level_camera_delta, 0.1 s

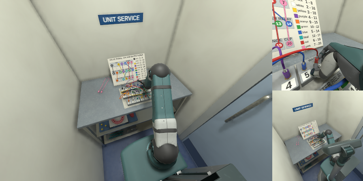R 60 708 752, -46 82 35, 55 -5 83, 12, tips 18 28 107, 17 66 108, 6 44 72. Base. Head -19 47. Camera 740, 0 73 68, 100 0 0

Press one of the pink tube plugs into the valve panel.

R500500500500500500499t500500500i500500500m500500502 B500500500
